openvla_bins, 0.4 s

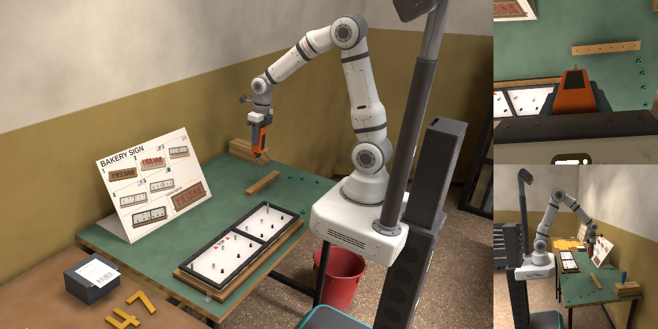R 46 -94 1712, -6 89 46, 56 -35 75, 42. Base. Camera 1762, 6 -89 -45

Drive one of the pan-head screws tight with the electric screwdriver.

151 172 52 127 129 127 74 128 128 128
